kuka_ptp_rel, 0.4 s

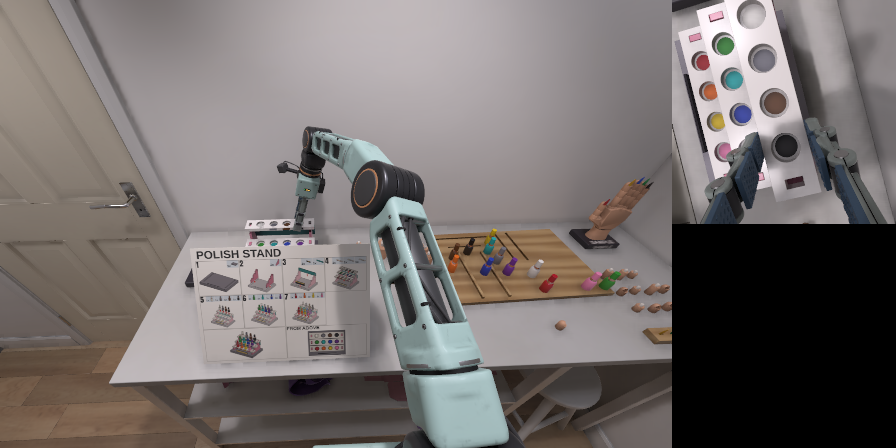R joints -4 65 28 42 -11 72 -72, 693 232 150, -1 27 -96, 100 1 0, 43. Torso joints 417. Base. Head -2 40. Camera 5 132 713, 76 -3 -65, -3 -100 0

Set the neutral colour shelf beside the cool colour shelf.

PTP_REL {A1 0.04, A2 0.43, A3 -0.09, A4 0.35, A5 -0.04, A6 -0.75, A7 -0.12}
GRIP(33.3)
